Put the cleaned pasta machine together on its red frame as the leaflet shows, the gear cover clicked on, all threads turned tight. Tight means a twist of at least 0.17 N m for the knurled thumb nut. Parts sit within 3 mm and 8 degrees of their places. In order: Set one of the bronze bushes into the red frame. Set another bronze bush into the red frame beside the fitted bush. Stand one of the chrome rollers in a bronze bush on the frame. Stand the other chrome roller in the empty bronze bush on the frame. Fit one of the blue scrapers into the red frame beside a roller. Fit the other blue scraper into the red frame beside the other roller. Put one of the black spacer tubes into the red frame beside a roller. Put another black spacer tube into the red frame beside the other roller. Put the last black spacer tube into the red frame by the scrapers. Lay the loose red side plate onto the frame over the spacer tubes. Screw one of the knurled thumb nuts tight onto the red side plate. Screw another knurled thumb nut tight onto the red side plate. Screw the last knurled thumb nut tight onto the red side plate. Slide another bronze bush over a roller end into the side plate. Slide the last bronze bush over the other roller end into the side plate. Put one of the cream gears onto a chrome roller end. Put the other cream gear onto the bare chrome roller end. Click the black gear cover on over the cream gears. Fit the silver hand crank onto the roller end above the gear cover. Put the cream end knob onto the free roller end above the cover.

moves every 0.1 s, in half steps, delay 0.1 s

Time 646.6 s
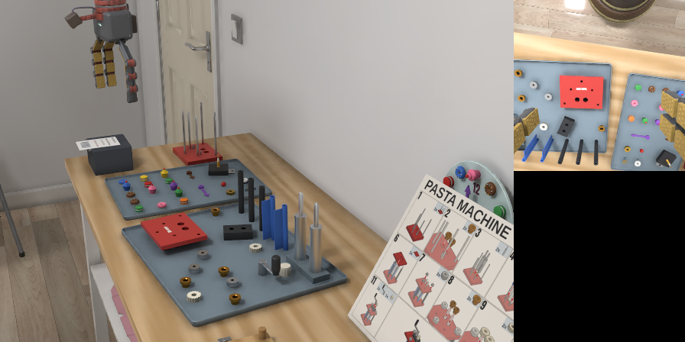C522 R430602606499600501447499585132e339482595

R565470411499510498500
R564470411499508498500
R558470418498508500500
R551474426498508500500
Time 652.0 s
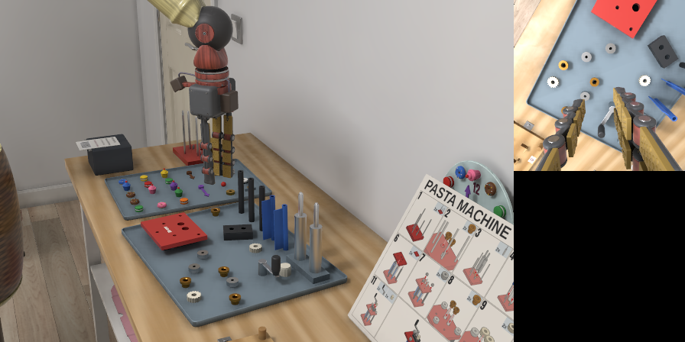C522 R479636571499600500555500584034e395505587

R504592483499532498500
R503598486500528498500
R502600490500520498500
R500598492498512500500
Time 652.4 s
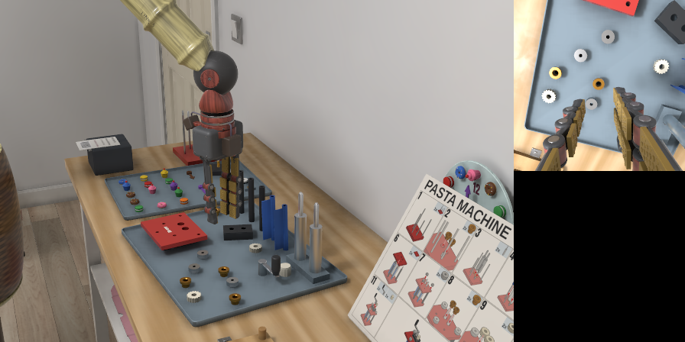C522 R481658568500600501571500570034e405517584

R499584496499506498500
R498568500500504498500
R496546501
R496528501
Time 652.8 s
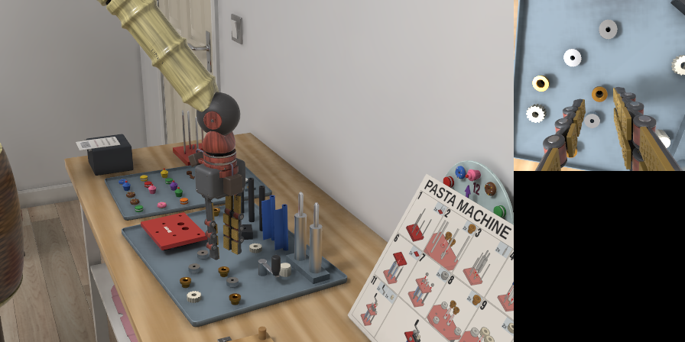C522 R481674567500600500574500568034e411527582

R498512501
hold
R498496500
hold
hold
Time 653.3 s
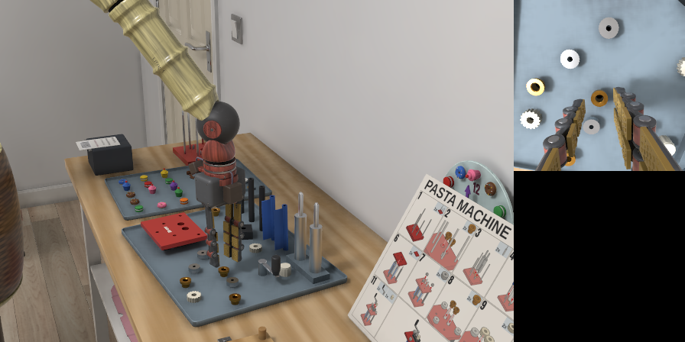C522 R481676567500600500574500568034e411528582

hold
R495508503
R495520503
R495524503
R498518501
